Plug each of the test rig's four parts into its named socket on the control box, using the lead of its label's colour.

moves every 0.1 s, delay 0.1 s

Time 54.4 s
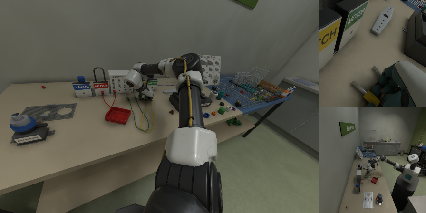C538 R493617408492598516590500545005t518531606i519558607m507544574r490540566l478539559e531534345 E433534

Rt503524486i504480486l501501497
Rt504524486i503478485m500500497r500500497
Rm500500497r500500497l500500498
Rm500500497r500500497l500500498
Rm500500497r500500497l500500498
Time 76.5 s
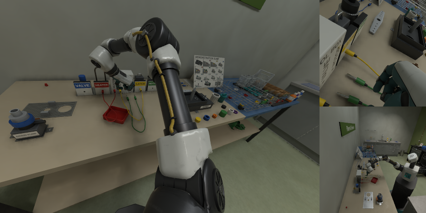C538 R462594395494599516594501534013t517528606i517567608m506544574r490540566l479539559e502517335 E433534

B462472530
B465473529
B469476525
B475481520
B482487514
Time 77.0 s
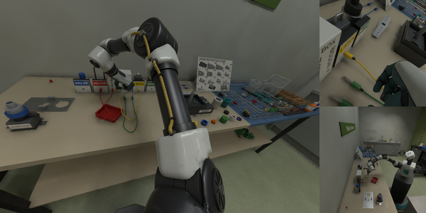C538 R461594395494599516594500534013t517528606i517567608m506544574r490540566l479539559e500517334 E433534

B491494507
hold
hold
hold
hold
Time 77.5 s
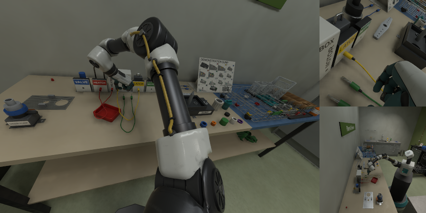C538 R461594395494599516594500534013t517528606i517567608m506544574r490540566l479539559e500517334 E433534

hold
hold
hold
hold
R499504501
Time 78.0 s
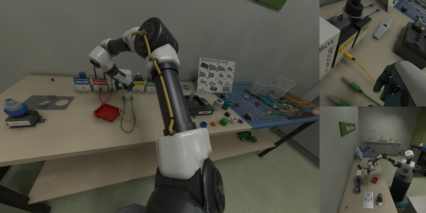C538 R461594395494599516594500534013t517528606i517567608m506544574r490540566l479539559e500517334 E433534

R499511503500501500500
R497521507500503500500
R495529509501503500500
R495533509501503500500
R497532508
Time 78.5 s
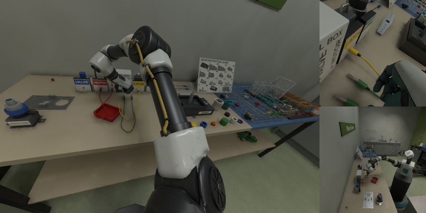C538 R460604398495599516595500531013t517528606i517567608m506544574r490540566l479539559e493525336 E433534

R499527505
R500519501
R500511499
R500505498
hold
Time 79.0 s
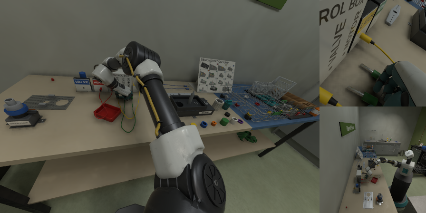C538 R459616401495599516595500530013t518528606i517567608m506544574r490540566l479539559e490532337 E433534

Rt500500501
hold
hold
Rt500505500i501495500
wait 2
Ri500495500
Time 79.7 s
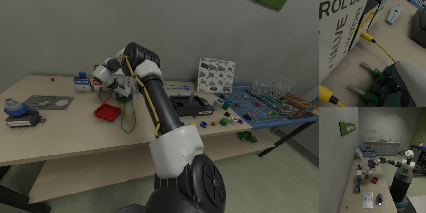C538 R459616401494599516595500530006t518532607i518562608m506544574r490540566l479539559e490532338 E433534

Ri500495500
Rt499498500i500495500
Ri500499500
Rt501510495i502490495m500500499r500500499l500500499
Rt502521489i504482488m500500497r500500497l500500497
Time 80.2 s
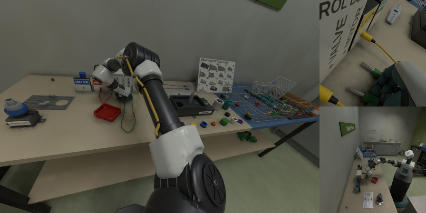C538 R459616401495599516595500530004t518532606i518557608m506544574r490540566l479539559e490532337 E433534

Rt503527483i505477482
R501498499m500500497r500500497
Rt503525484i505477483m500500497r500500497l501501498
Rm500500497l501501498
Ri505476482m500500497r500500497l501501498
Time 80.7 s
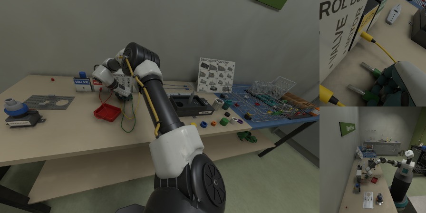C538 R459617401495599516595500530000t518536606i519557608m506544569r490540561l479540555e490532338 E433534

Rt503525483m500500497r500500497l500500498
hold
Ri506475481m500500497r500501497l500500498
hold
R501495498
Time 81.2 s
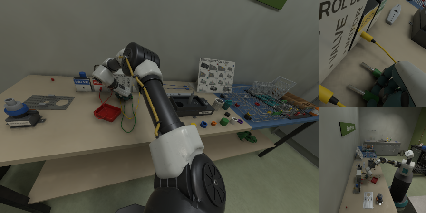C538 R459617401495599516595500530000t518536606i518557608m506544565r491541557l479540552e490532338 E433534

R501490498500501499500m500501498r499501499l500501499
R505487499
R512488500500501498500
R521490501501501497500r500502499
R526490502501501497500
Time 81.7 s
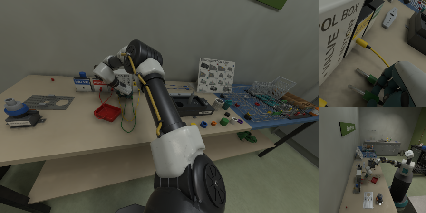C538 R463612401498599517596497529000t518536606i518557608m506545563r490542556l478541551e493529338 E433534

R524483502501500496500
R516472501502500496500
R507462497503500496500
R503457492503499497500
R507462492503499496500
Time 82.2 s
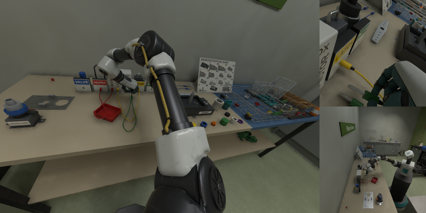C538 R470600402503598520595491529000t518536606i518557608m506545563r490543556l478541551e500524338 E433534

R517473495502500496500
R531489501501501495500
R544502508501501495500
R552509513501501495500
R555511514500502495500
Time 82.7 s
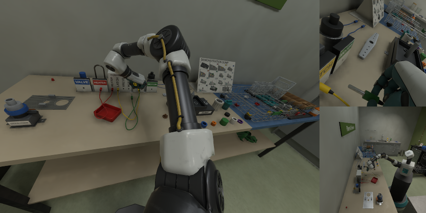C538 R488593404511597523594482528000t518536606i518557608m506545563r490543556l478541551e516520340 E433534

R551511512500502494500
R545511510501502494500
R534508507501502495500
R524505504
R513502502501501498500
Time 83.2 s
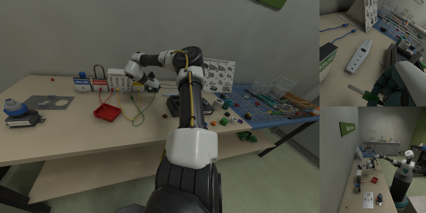C538 R507599409519596522594475525000t518536606i518557608m506545563r490543556l478541551e530529343 E433534

R506500499
hold
hold
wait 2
R500502503
R498508509501499500500
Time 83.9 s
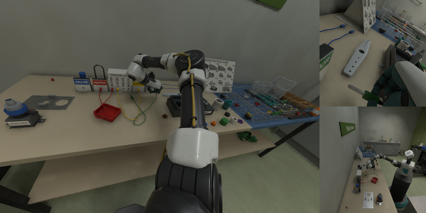C538 R510600410520595523593474524000t518536606i518557608m506545563r490543556l478541551e532531344 E433534

R496516517
R495521522501499500500
R495519523502499501500
R496512519
R498504514
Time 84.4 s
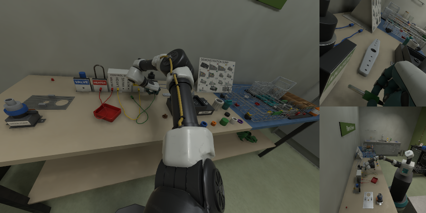C538 R508609419520595525593473525000t518536606i518557608m506545563r490543556l478541551e520533345 E433534

R498500510
R499498506
R499497503
R501498501
hold
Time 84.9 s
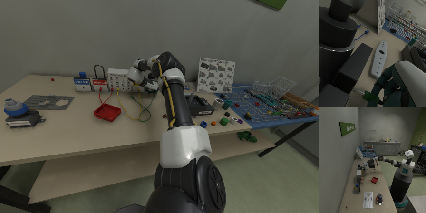C538 R506610425519595525593474526000t517536606i518557608m506545563r490543556l478541551e514536346 E433534

R501498498500500500500
hold
R501498499
R501498502
R500497506
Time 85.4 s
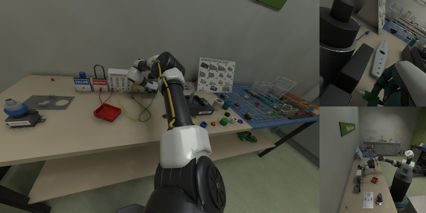C538 R506610425519595525593474526000t517536606i518557608m506545563r490543556l478541551e513536346 E433534

R499498508
R498498511
R497498515
R497498517
R497498517
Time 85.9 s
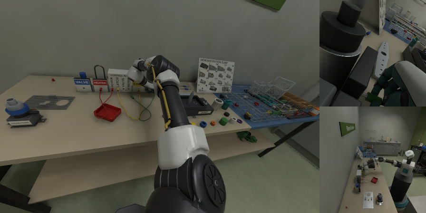C537 R505610430520595525593474525000t513536605i518557608m506545563r490543556l478541551e507542348 E433534

R499499515
R500498510
R502498505
R503498500
R504498495
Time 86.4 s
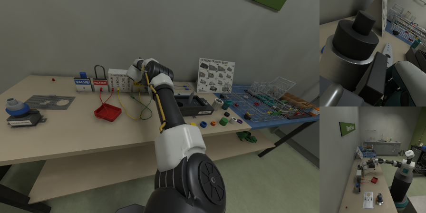C537 R504610433520595525593474525000t513536605i518557608m506545563r490543556l478541551e505544348 E433534

R504498494
hold
hold
R501496497500500500500
hold
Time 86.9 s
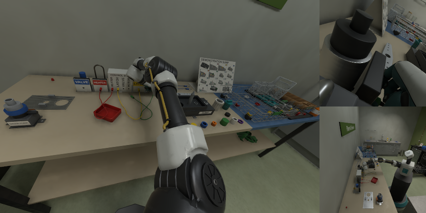C538 R504610430520595525593474526000t515535606i518557608m506545563r490543556l478541551e507541346 E433534

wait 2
Rt504522486i505478484
Rt502510495i502490494
Rt500499500i500501500
Rt500497500i500502500
Rt500495500i500504499
Rt500491501i499509499m500499504r500498504l500499502
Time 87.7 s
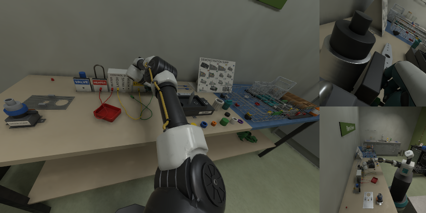C538 R504610430520595525593474526004t515533606i518559609m506545563r490543556l478541551e507541346 E433534

Rt501491502i499509499m500498507l500498505
Rt502497500i499505500m500498508r500498507
Rt502502500m500500506
Rt501503499i500499500m500501504l500500502
Rm500501503r500500502
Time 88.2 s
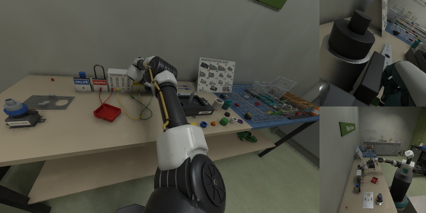C538 R504610430519595525593474526013t517527607i517567608m506543572r490541563l478539556e507541346 E433534

R501494496r500500502l501500502
R501488494499500500500r500500502
R498476490497500500500r500500502l501500502
R494464487496499500500
R490453484494496500500
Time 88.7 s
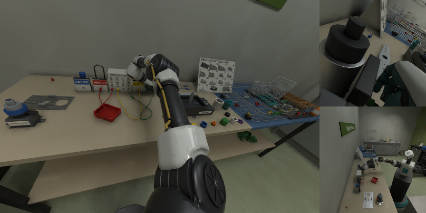C538 R503603428520595523593475527013t517528606i517566608m506544574r490541566l479539559e510535345 E433534

R488446482492493501500
R489449482491491502500
R492456484492490502500
R495469488494492502500
R498480492496495501500
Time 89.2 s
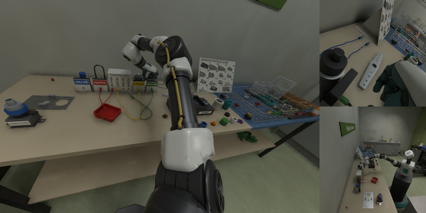C538 R498580420515598513589481542013t517528606i517566608m506544574r490541566l479539559e517522340 E433534

R499490495498497501500
hold
hold
hold
hold
B498498501
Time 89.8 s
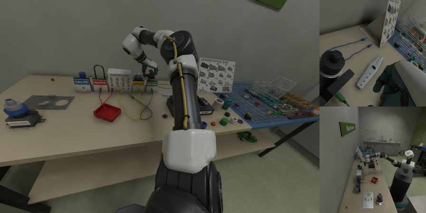C538 R497576419513599510587484546013t517528606i517566608m506544574r490541566l479539559e519520340 E433534

B495496501
B492493502
B488491502
B485489503
B482487503
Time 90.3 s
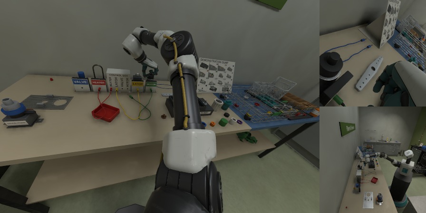C538 R497577419513599510587484546013t517528606i517566608m506544574r490541566l479539559e520521340 E433534

B480485504
B477483505
B474481506
B471479506
B469477506
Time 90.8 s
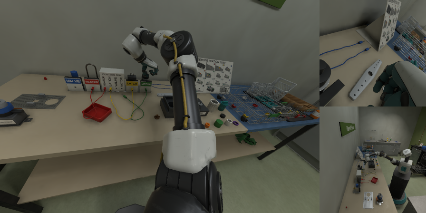C538 R497577419513599510587484546013t517528606i517566608m506544574r490541566l479539559e521521340 E433534

B467475506
B465473507
B463472508
B461471508
B460470508
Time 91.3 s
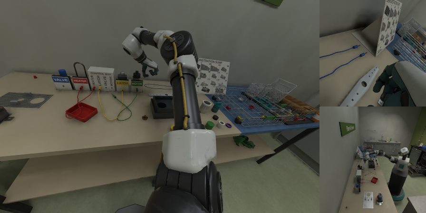C538 R497577419513599510587484546013t517528606i517566608m506544574r490541566l479539559e519521340 E433534

B459470508
B458469509
B456468509
B457467508
B456467509
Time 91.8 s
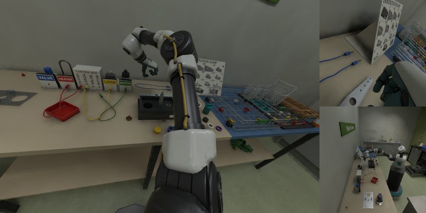C538 R497576419513599511587484546013t517528606i517566608m506544574r490541566l479539559e521520341 E433534

B456467509
B456467509
B456467509
B458468509
B457468508
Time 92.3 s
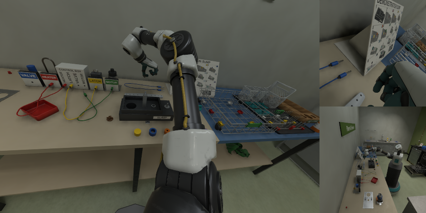C538 R497577419513599510587484546013t517528606i517566608m506544574r490541566l479539559e521521340 E433534

B458469508
B459470508
B462471508
B463472508
B464474508
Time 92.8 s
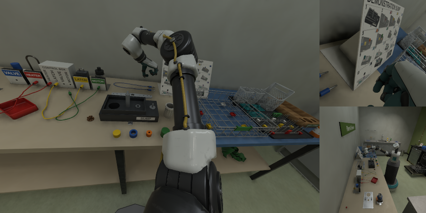C538 R497576419513599511587484546013t517528606i517566608m506544574r490541566l479539559e520521340 E433534

B466475507
B469477506
B471478505
B473480505
B476482505
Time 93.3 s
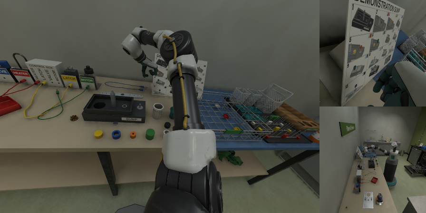C538 R497577419513599510587484546013t517528606i517566608m506544574r490541566l479539559e520520340 E433534

B479485505
B482487504
B485489503
B488491502
B491493502
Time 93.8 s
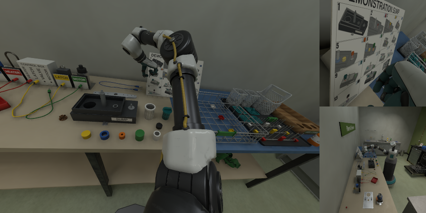C538 R497576419513599511587484546013t517528606i517566608m506544574r490541566l479539559e519520340 E433534

B494495501
hold
hold
hold
hold
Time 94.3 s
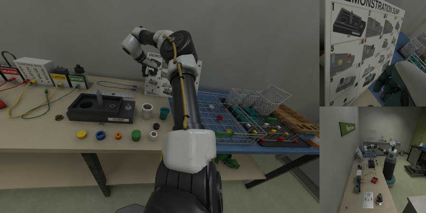C538 R497577419513599510587484546013t517528606i517566608m506544574r490541566l479539559e518520340 E433534

hold
E501500
E515492
E541476
E570459
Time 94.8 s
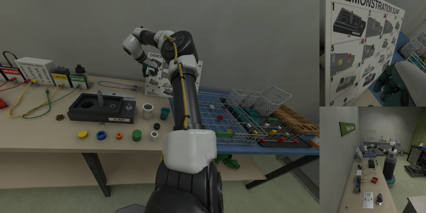C537 R502577419513599510589484544013t517528606i517566608m506544574r490541566l479539559e522521339 E434533

E587449
E582452
E556467
hold
hold
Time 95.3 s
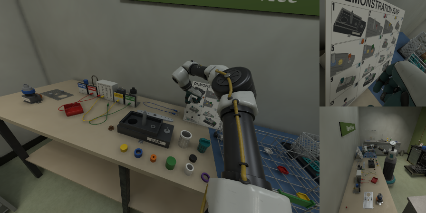C528 R572580404516599505598484508013t517528606i517566608m506544574r490541566l479539559e561524322 E456521

hold
hold
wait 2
R497500500500497501500
R494502502500494502500
R489506505499488504500
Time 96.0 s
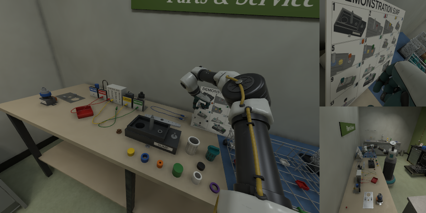C528 R575581402515599505598484509013t517528606i517566608m506544574r490541566l479539559e563524321 E457520

R485509508499483505500
R483513513499479507500
R482517516500476508500
R486520520502474509500
R489520522504474509500
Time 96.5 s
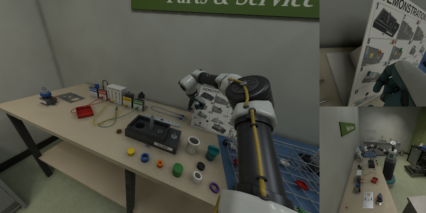C528 R567588410503600506591495542013t517528606i517566608m506544574r490541566l479539559e568527320 E457520

R493518521505477508500
R495515518506481506500
R496510513505486504500
R498505507504491503500
R499501502
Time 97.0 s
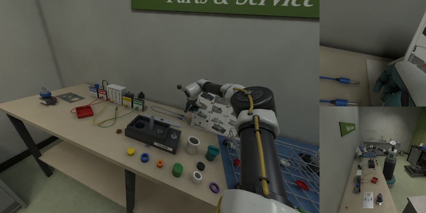C528 R563597419490599511572500569013t517528606i517566608m506544574r490541566l479539559e572532320 E457520

R500499499
hold
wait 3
R500499497
hold
R500498497500499500500
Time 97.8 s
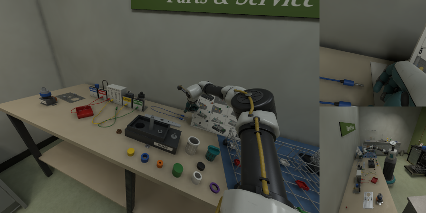C528 R563598420488598512570500571013t517528606i517566608m506544574r490541566l479539559e574533320 E457520

hold
R500498497500500500500
R499499498
R498503500500503500500
R496509502500506500500
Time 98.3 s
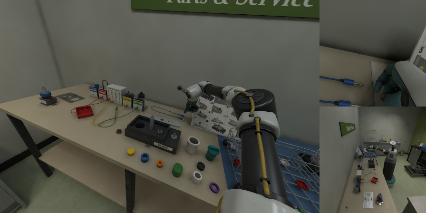C528 R562598420488598512570500571013t517528606i517566608m506544574r490541566l479539559e573533321 E457520

R493520505500510500500
R490529508500513500500
R490533508500512500500
R491532506501509500500
R495526503501505500500
